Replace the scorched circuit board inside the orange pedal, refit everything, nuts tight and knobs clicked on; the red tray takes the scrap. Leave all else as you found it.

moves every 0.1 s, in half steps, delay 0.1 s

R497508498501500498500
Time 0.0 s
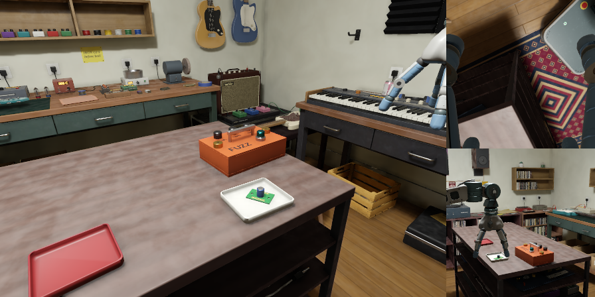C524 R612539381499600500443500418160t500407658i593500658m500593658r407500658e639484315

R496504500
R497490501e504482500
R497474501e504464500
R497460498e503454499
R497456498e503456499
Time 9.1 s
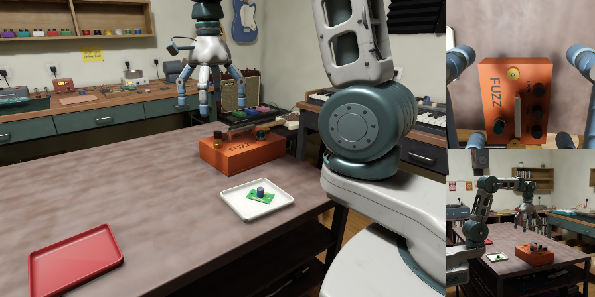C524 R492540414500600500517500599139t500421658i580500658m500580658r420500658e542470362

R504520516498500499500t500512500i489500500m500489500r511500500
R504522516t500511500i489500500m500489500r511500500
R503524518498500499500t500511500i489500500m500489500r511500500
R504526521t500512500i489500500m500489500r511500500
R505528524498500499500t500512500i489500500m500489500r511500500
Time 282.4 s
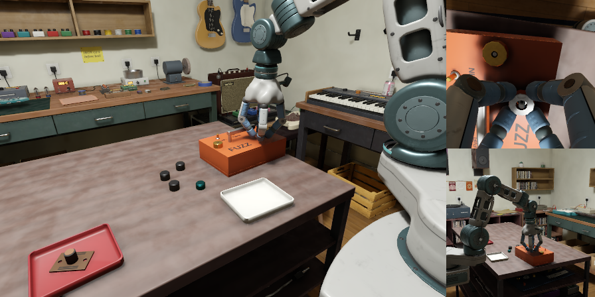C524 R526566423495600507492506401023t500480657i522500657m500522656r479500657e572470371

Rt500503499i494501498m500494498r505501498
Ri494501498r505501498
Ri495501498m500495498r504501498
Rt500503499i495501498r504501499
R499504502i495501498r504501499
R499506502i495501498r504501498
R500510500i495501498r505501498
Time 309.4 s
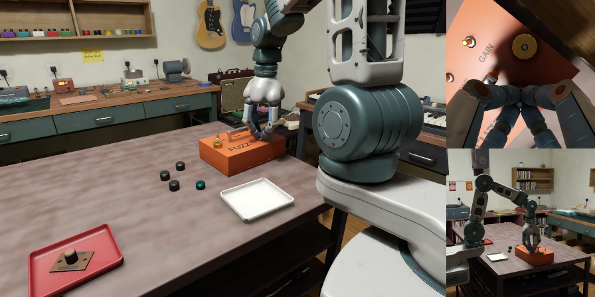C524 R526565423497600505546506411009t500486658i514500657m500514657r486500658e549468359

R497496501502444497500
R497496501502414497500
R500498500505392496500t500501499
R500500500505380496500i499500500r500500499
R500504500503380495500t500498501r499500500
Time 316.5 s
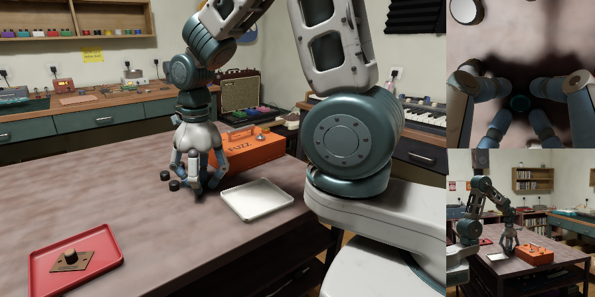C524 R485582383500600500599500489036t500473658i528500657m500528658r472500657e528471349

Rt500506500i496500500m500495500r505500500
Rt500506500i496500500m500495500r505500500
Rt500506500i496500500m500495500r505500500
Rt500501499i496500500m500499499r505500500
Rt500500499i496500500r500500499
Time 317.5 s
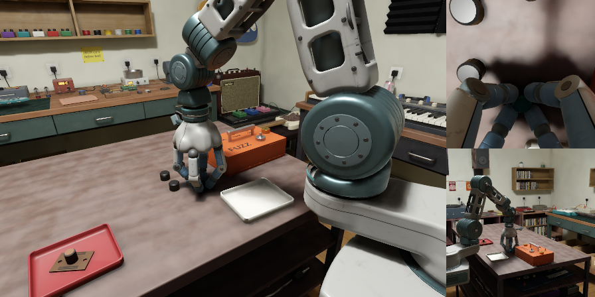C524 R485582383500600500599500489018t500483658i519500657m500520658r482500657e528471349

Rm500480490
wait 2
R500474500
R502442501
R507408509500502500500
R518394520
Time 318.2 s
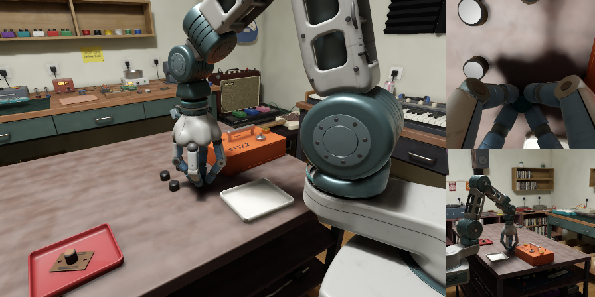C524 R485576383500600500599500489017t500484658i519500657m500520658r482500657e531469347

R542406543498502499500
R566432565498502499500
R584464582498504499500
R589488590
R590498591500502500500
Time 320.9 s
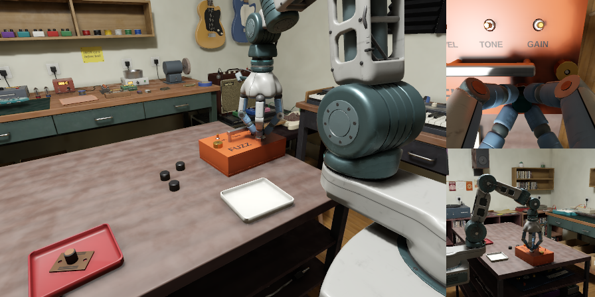C524 R526563423500600500599500483017t500484658i519500656m500520658r482500657e551469362

Ri484502491m499479489r518502490
Ri484502491m499480489r518502490
Ri484502492m499480490r518502491
Rt500506497i492501496m499489495r509501495
Rt500499500i499500500m500500501r499500500
Rt500498500i502500500m500502500r498500500
Rt500496500i504500500m500504500r496500500
Rt500493500i506500500m500505499r495500500
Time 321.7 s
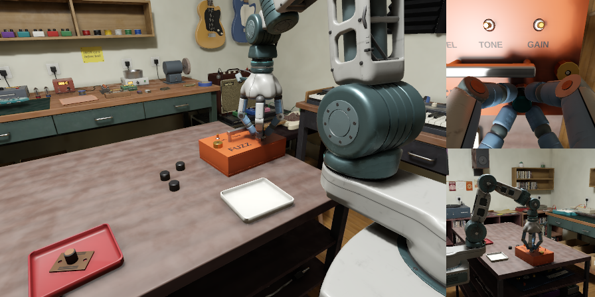C524 R526563423500600500599500483022t500481658i521500657m500522659r479500658e551469363

Ri506500500m500504499r496500500
Rt500497500i501500501m500500499r498500500
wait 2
R500500500
R496484500500492500500
R486460496500480500500
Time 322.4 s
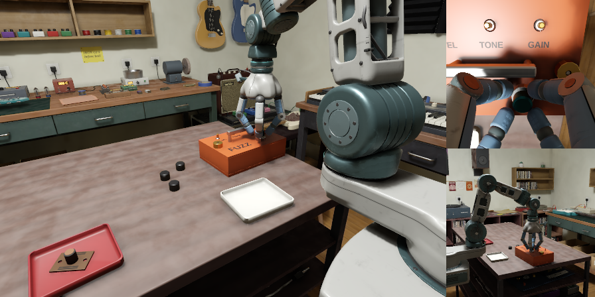C524 R525563423500600500599500483030t500475658i524500658m500525657r476500658e551469362

R466454491500454500500
R441470486500420500500
R423490485500396500500
R419500484500388500500e481506517
R420502483500388500500
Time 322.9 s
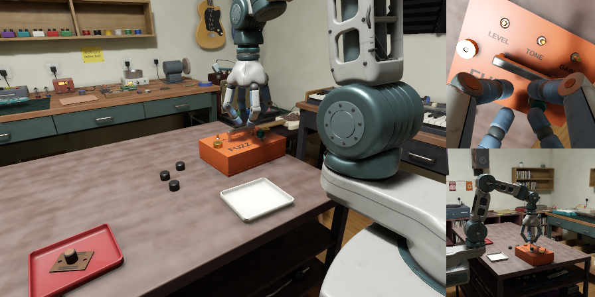C524 R514555421500600500593500536030t500475658i524500658m500525657r476500658e549469361

R421504481500390500500
R419504480499390502500
R418502482499388502500
R421502484499388502500
R421502484500388500500
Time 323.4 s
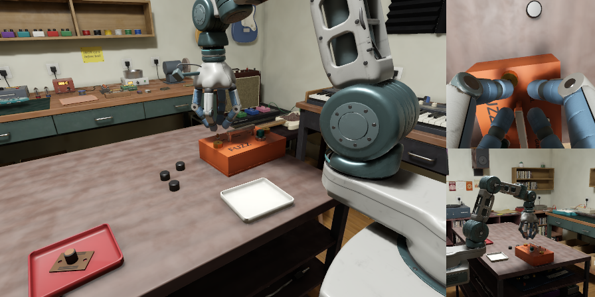C524 R493555416500600500519500598030t500475658i524500658m500525657r476500658e541472366

R420504483500388500500
R421504481499388502500
R426516484499388502500
R436536486499388502500
R453554489501402503500
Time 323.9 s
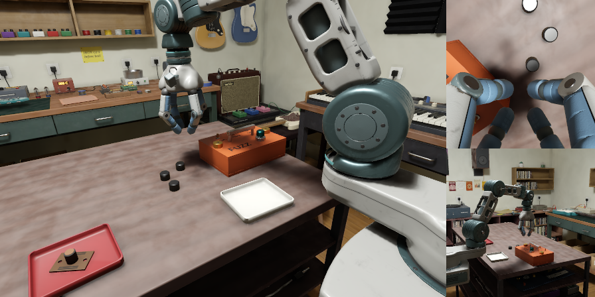C524 R472556412501600500426501568030t500475658i524500658m500525657r476500658e529478369

R477560496501428503500
R494548499502456501500
R500526500500480500500
R500508500
hold
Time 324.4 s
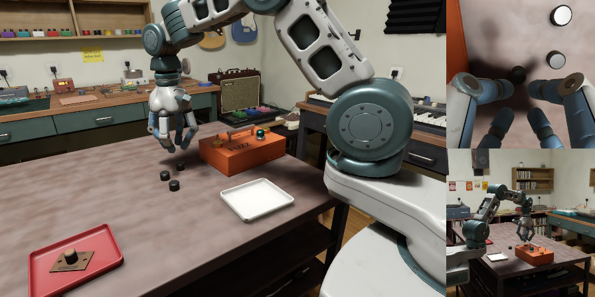C524 R466567410500600500401500517030t500475658i524500658m500525657r476500658e523482372

hold
R508520495t500496500i504500500m500504500r496500500
R515540490
R514550492i504500500m500503500
R508550495
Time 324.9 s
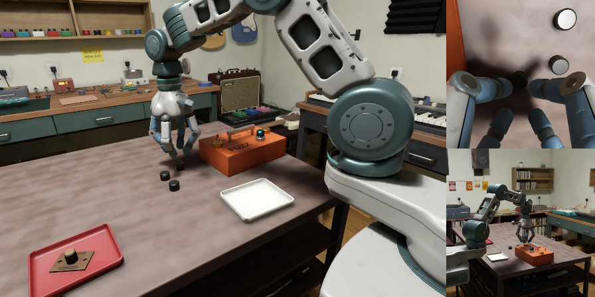C524 R467571409500600500401500517036t500473658i526500658m500527657r473500658e524482372

R502546497
R501540498
R500522500
hold
R500502500
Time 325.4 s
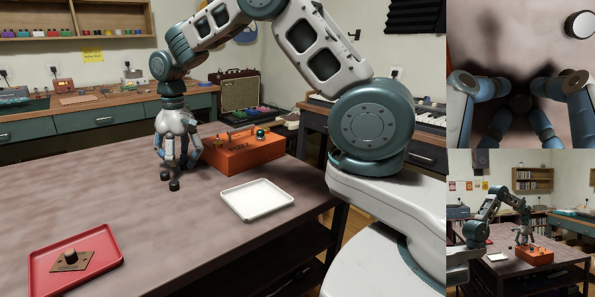C524 R468581408500600500401500517038t500471658i528500658m500528657r472500658e522484373

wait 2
Rt500506500i494500500m500495500r505500500
hold
Rt500506500i494500500m500495500r505500500
Rt500506500i494500500m500495500r505500500
Rt500506500i494500500m500495500r505500500
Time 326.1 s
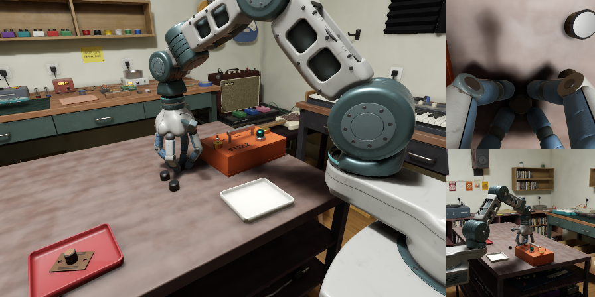C524 R468581408500600500401500517027t500477658i523500658m500524657r476500658e522484373

Rt500506500i494500500m500495500r505500500
Rt500504498i495500498m500496498r504500498
Rt500509494i486500492m500487493r513500493
Rt500514491i479500487m500479488r521500488
Rt500515491i477500486m500477487r522500487
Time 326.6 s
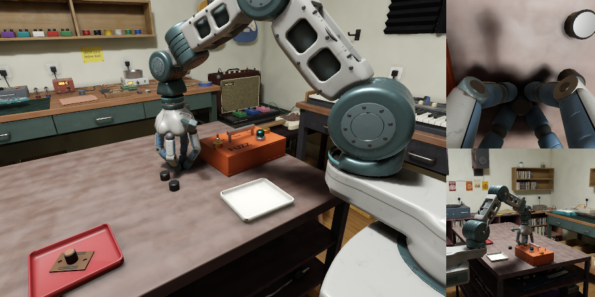C524 R468581408500600500401500517020t500481658i519500658m500521658r480500658e522484373

Rt500515493i478500488m500478488r521500488
Rt500514493
hold
hold
R500470500
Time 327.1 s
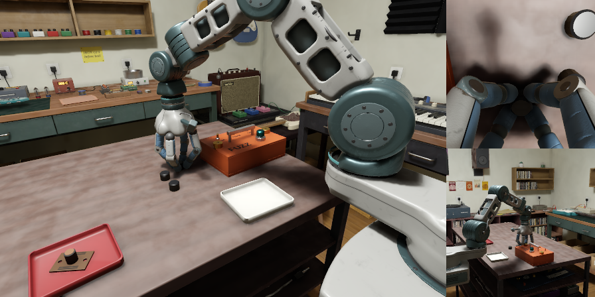C524 R468581408500600500401500517019t500482657i518500657m500520657r481500657e522484373

R503436502
R514404508
R530394520
R559410542
R584438562
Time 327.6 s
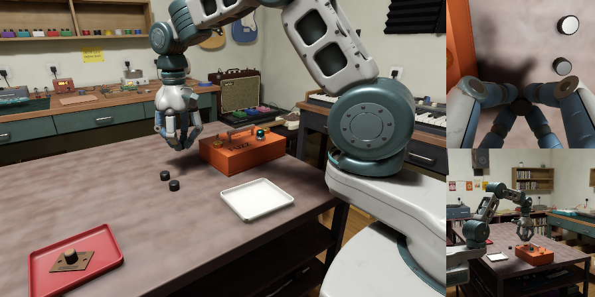C524 R471563410500600500401500517019t500482657i518500657m500520657r481500657e528479371

R601470573
R607492578
R610502577
R607502578
R607502578
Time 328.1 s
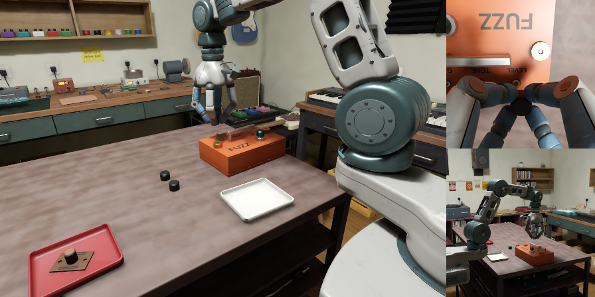C524 R496555428500600500401500517019t500482657i518500657m500520657r481500657e544475376

R600506571
R570524551
R536538526
R511532509
hold
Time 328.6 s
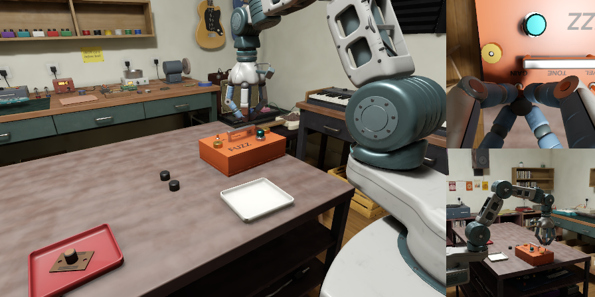C524 R518559443500600500401500517019t500482657i518500657m500520657r481500657e554477384

hold
hold
hold
hold
hold
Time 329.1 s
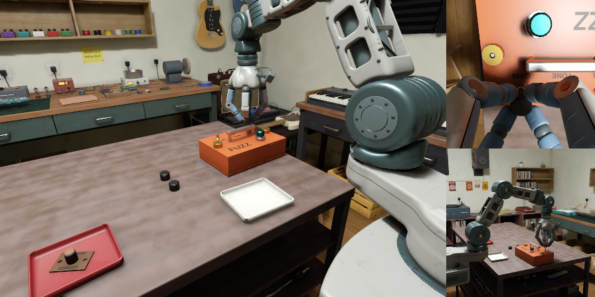C524 R518560443500600500401500517019t500482657i518500657m500520657r481500657e553477384

R500504500
R500506500
R500510500
R500512500
R500512500
R500512500
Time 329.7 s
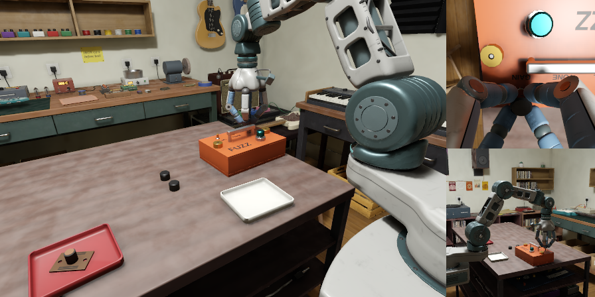C524 R518562443500600500401500517019t500482657i518500657m500520657r481500657e553477384

R500514500
R500514500
R500512500
R500512500
Rt500513494i478501488m500477488r521501489
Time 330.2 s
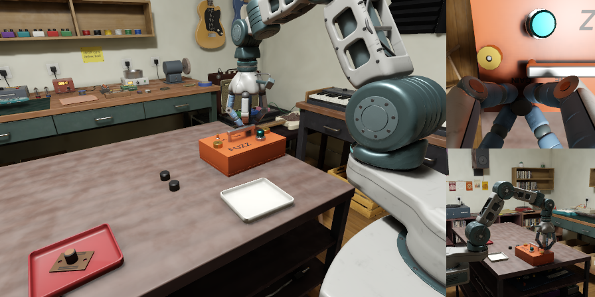C524 R518565444500600500401500517019t500482657i518500657m500520657r481500657e553478385

hold
hold
Rt500510495i483501491m500483491r516501492
Rt500504498i494500497m500494497r506500497
Rt500499500i501500500m500501500r499500500
Rt500497500i503500500m500503500r497500500
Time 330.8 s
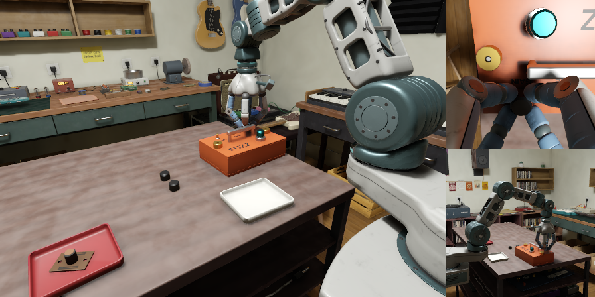C524 R518565444500600500401500517020t500482657i519500657m500520657r480500657e553478385

Rt500496500i504500500m500504500r496500500
hold
Rt500497500i503500500m500501500r499500500
Rt500498500r499500500
hold
Rt500499500
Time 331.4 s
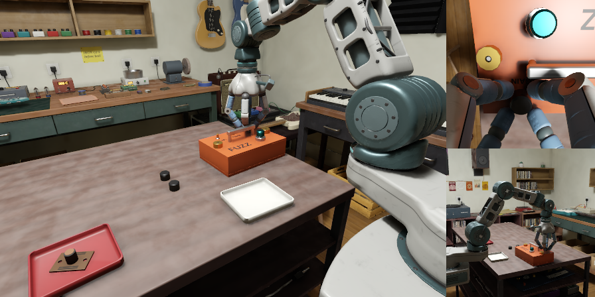C524 R518565444500600500401500517030t500476657i524500657m500525657r476500657e553478385

R501496498i501500500
R498472496
R488452488i501500500
R459452467
R429466439m500501500e480488467
R410482424e470492464
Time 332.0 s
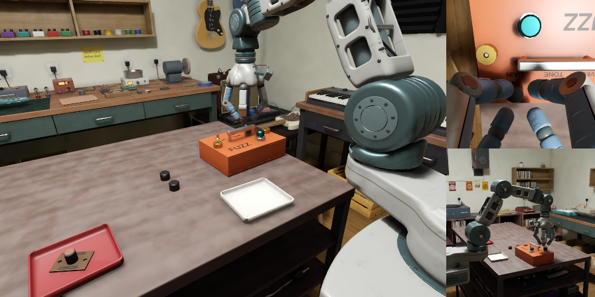C524 R516558442500600500401500517030t500475657i525500657m500524657r475500657e552476382

R408496420
R405502421
R403502420
R406502419
R406502419
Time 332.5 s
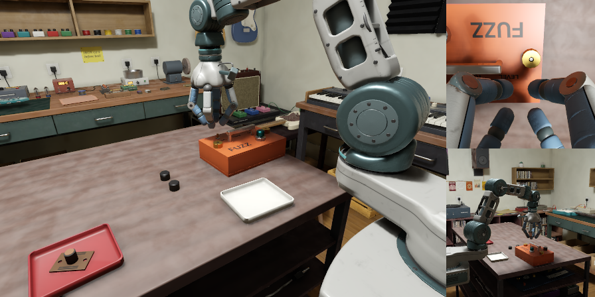C524 R490555420500600500401500517031t500475657i525500657m500525657r475500657e542475372

R406502419499498502500
R408506420
R419530429
R432552441
R459562467
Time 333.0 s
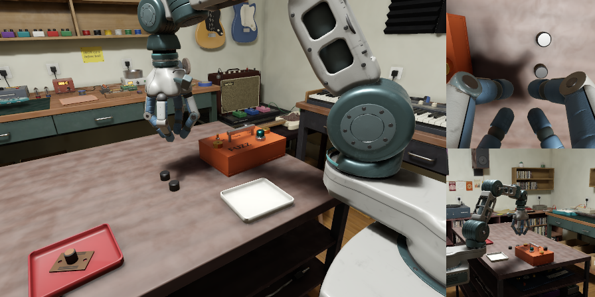C524 R466557399500600500401500516031t500475657i525500657m500525657r475500657e527477365

R485554486
R498534499
hold
hold
hold
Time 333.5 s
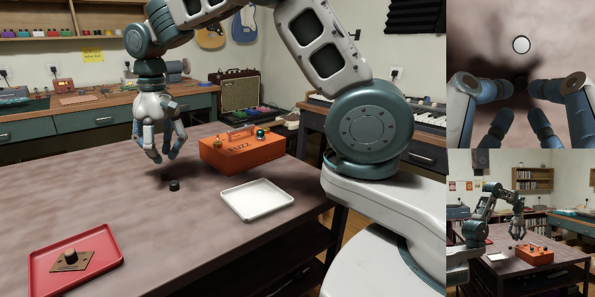C524 R460567395500600500401500516031t500475657i525500657m500525657r475500657e522480364

hold
R500522500t500496500i503500500m500503500r496500500
R500542500
R500554500
R500550500
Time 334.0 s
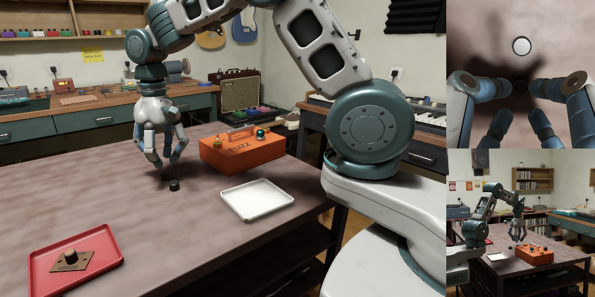C524 R461571395500600500401500516036t500472657i527500657m500527657r473500657e521481365

R501544498i501500500
R500536500
R500524500
hold
hold
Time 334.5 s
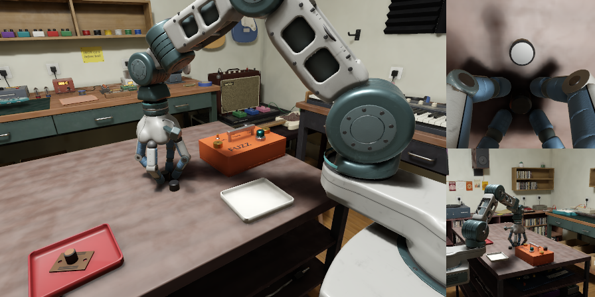C524 R460581395500600500401500516038t500471657i528500657m500528657r471500657e518484367

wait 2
Rt500504500i495500500m500495500r504500500
hold
Rt500505500i495500500r504500500
Rt500505500i495500500m500495500r504500500
Rt500505500i495500500m500495500r504500500
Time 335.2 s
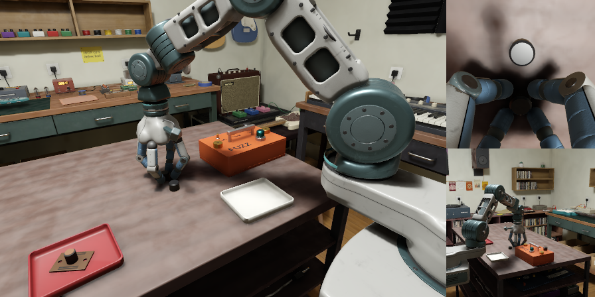C524 R460581395500600500401500516029t500475657i524500657m500524657r475500657e518484366

Rt500505500i495500500m500495500r504500500
Rt500499500i495500500m500499500r505500500
Rt500503499i496500498m500495498r504500499
Rt500509496i487500493m500487493r512500494
Rt500514493i480500488m500479489r519500489
Rt500515492i478500487m500477487r522500487
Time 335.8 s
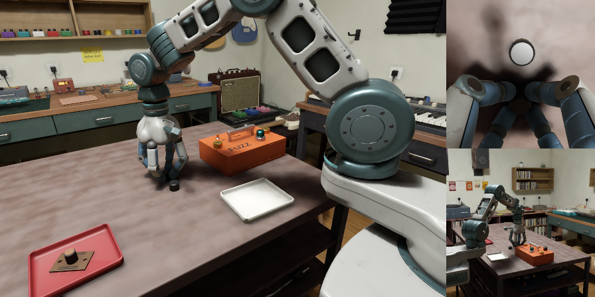C524 R460581395500600500401500516021t500480657i520500658m500520657r479500658e518483366

Ri479500488m500478488r521500488
Rt500513493
hold
hold
R500470500
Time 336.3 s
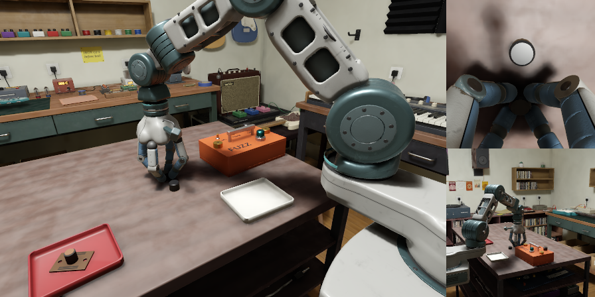C524 R460581395500600500401500516020t500481656i518500657m500520657r480500657e518484366

R502436501
R513404510
R528392524
R553408548
R577438571
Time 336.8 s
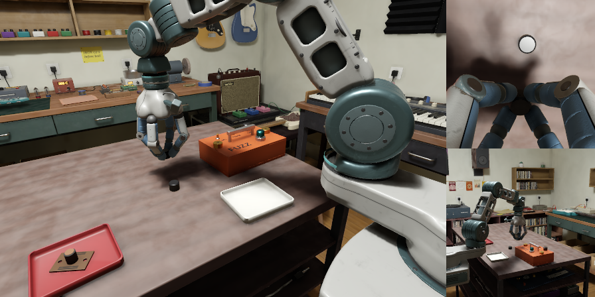C524 R463563397499600500401499516020t500481656i518500657m500520657r480500657e525478365

R595470587
R600492590
R600502590501500498500
R599502589
R600502587
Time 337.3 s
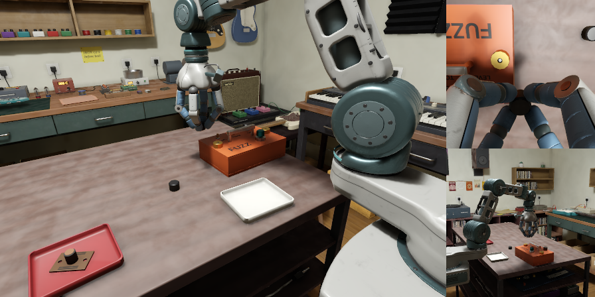C524 R486555418500600500401500516020t500481656i518500657m500520657r480500657e540475371

R594506581500502500500
R566524558
R533540531
R510532511
hold
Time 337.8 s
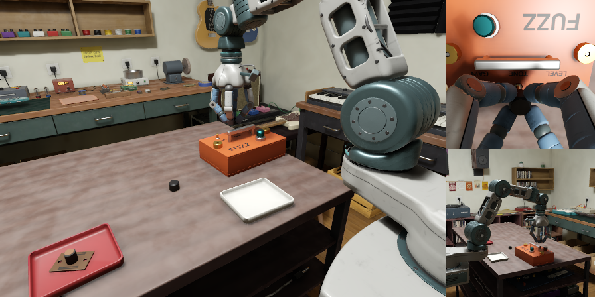C524 R506559435500600500401500517020t500481656i518500657m500520657r480500657e548476380

hold
hold
hold
hold
hold
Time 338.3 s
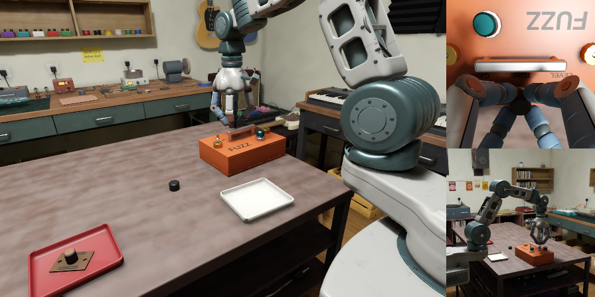C524 R506560435500600500401500517020t500481656i518500657m500520657r480500657e548476380

R500504500
R500508500
R500510500
R500512500
R500512500
R500514500t500512495i479501489r522501488
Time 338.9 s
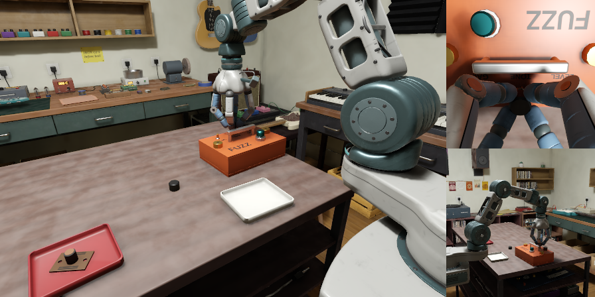C524 R506562435500600500401500517020t500481656i518500657m500520657r480500657e548476380

R500514500
R500514500
R500512500
R501512498
hold
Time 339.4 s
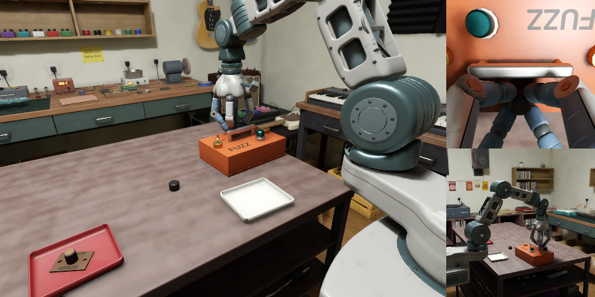C524 R506565435500600500401500517020t500481657i519500657m500519657r480500657e548477381

hold
R500502500
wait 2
Rt500507497i489500495m500489495r511500495
R500500500t500501500i499500500m500501500r499500500
Rt500498500i502500500m500502500r498500500
Rt500496500i504500500m500503500r497500500
hold
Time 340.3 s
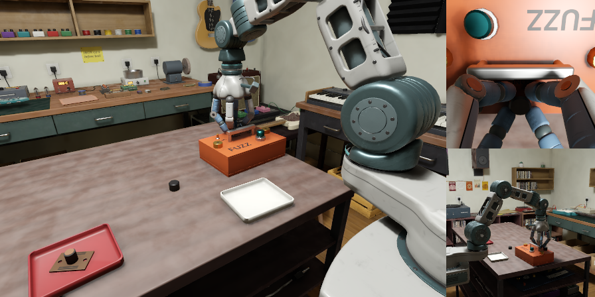C524 R506565435500600500401500517024t500479657i521500658m500522657r477500657e548477381

hold
hold
Rt500499500
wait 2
R499486497
R495458492
R480446472t500499500i501500500m500501500
R456458437
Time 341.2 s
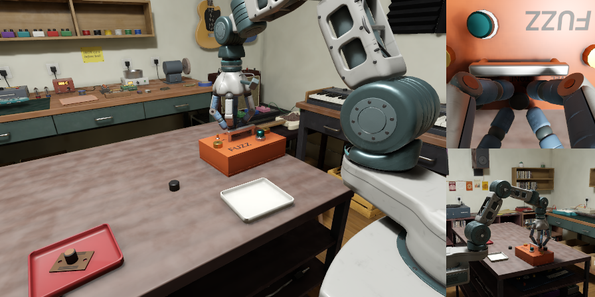C524 R506561435500600500401500517028t500476657i523500657m500523657r476500657e548476380

R436478408i502500500m500501500r499500500
R427492396m500501500e482486452
R427500396i501500500
R428502397
R428502394
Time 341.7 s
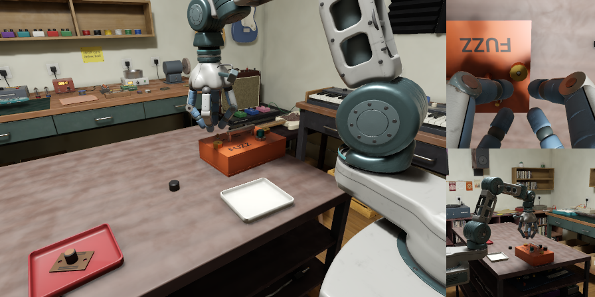C524 R490555413500600501401500517030t500475657i525500658m500525657r475500657e544472368

R428502394
R433516402
R438540412
R456558437
R479562469
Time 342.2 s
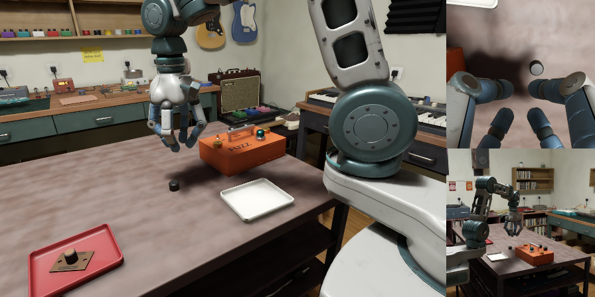C524 R473557389500600501401500517030t500475657i525500658m500525657r475500657e534472358

R495546492
R502524501
hold
hold
hold
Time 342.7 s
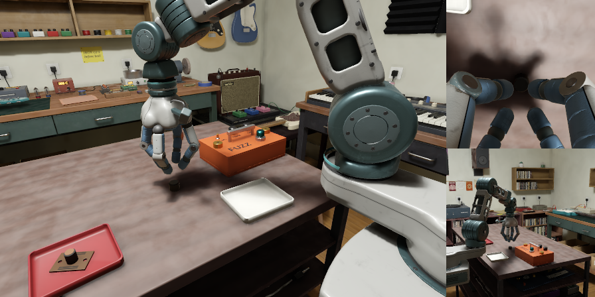C524 R469568383500600500401500517030t500475657i525500658m500525657r475500657e530473358

R500522500t500496500i503500500m500504500r497500500
R500542500
R500552500m500503500
R500550500
R500544500
